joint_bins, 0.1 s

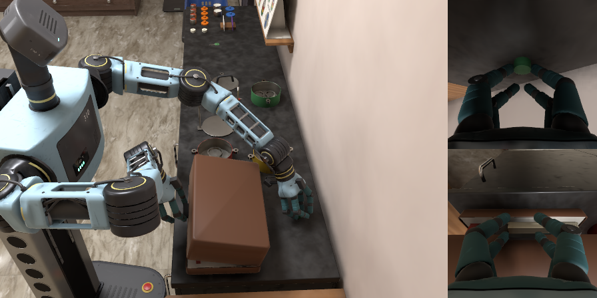R joints 105 9 -115 125 68 -69 22, 339 20 86, 34 5 -94, -18 98 -1, 36, tips 19 -26 131, 19 26 131, -19 29 132, -19 -31 132. L joints 81 18 -108 50 -88 36 98, 700 116 26, 47 -24 -85, 45 89 0, 22, tips 18 19 131, 19 -19 131, -19 -12 129, -19 11 129. Torso joints 710. Base. Camera 577 -706 1013, -11 73 -68, 99 15 0

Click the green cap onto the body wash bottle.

128 128 128 128 128 128 128 81 128 128 128 128 128 128 128 128 128 128 128 128 129 128 128 129 128 129 128 14 128 128 128 128 128 128 128 127 128 128 128 128 128 128 128 128
